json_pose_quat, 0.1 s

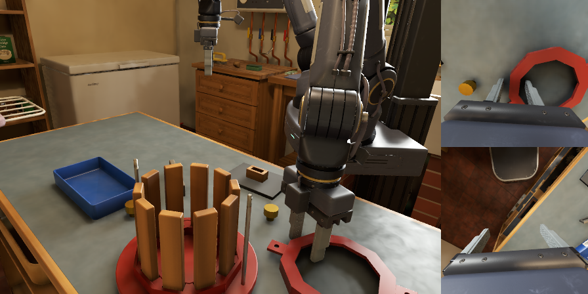R 444 -37 1022, 0 0 -100, 0 100 0, 110. L 253 542 834, 0 0 -100, -43 90 0, 46. Base. Camera 402 954 1180, 0 -92 -40, -100 -1 3
{"right": {"position": [0.444, -0.037, 1.022], "rotation": [0.001, 0.000, -1.000, 0.001], "gripper": 0.110}, "left": {"position": [0.253, 0.542, 0.834], "rotation": [0.002, -0.219, 0.976, 0.000], "gripper": 0.046}, "base": [0.000, 0.000, 0.000]}

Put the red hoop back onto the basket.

{"right": {"rotation": [0.000, 0.000, -1.000, 0.000]}, "left": {"position": [0.254, 0.541, 0.834], "rotation": [0.002, -0.220, 0.976, 0.000], "gripper": 0.010}}
